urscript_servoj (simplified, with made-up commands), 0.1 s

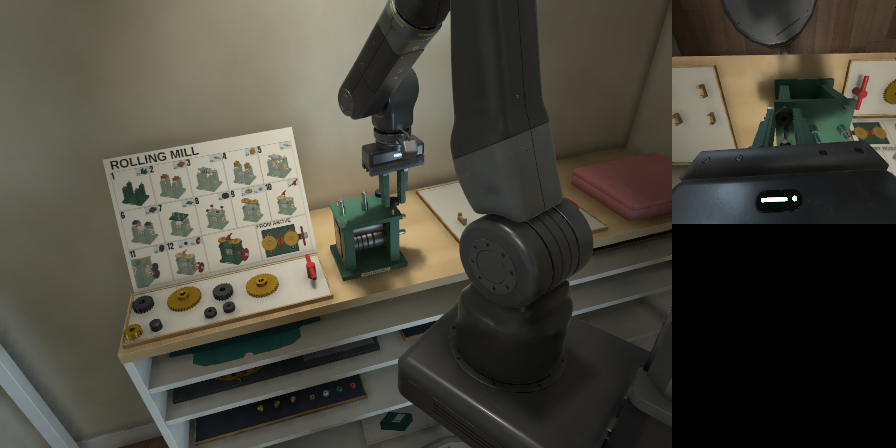R joints 12 24 112 0 43 -165, 384 -134 172, 0 0 -100, 44 90 0, 24. Torso joints 478. Camera -110 457 629, 63 -55 -55, -70 -71 -9
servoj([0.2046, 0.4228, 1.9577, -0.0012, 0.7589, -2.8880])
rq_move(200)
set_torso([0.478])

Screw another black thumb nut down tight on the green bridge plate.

servoj([0.2044, 0.4277, 1.9580, -0.0009, 0.7537, -2.8879])
rq_move(255)
